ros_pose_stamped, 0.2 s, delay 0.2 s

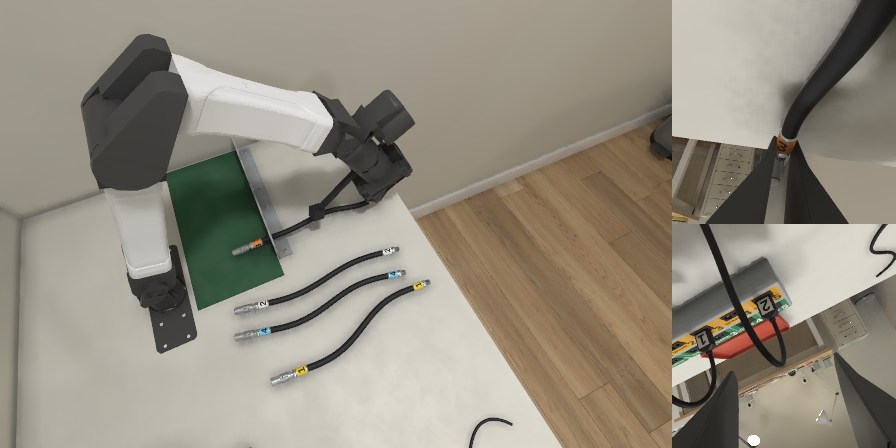R 286 -297 109, 80 4 -60, 14 96 25, 75. L 497 320 25, 52 1 -86, 2 100 2, 12. Camera 277 -8 603, 18 46 -87, 91 -40 -2
right_pose: {position: {x: 0.2856, y: -0.2970, z: 0.1091}, orientation: {x: 0.118, y: 0.885, z: 0.080, w: 0.443}}
right_gripper: {position: 0.0750}
left_pose: {position: {x: 0.4968, y: 0.3204, z: 0.0251}, orientation: {x: 0.014, y: 0.963, z: 0.009, w: 0.267}}
left_gripper: {position: 0.0123}

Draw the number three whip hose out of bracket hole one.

left_pose: {position: {x: 0.5731, y: 0.3208, z: 0.0215}, orientation: {x: 0.012, y: 0.945, z: 0.008, w: 0.327}}
left_gripper: {position: 0.0023}
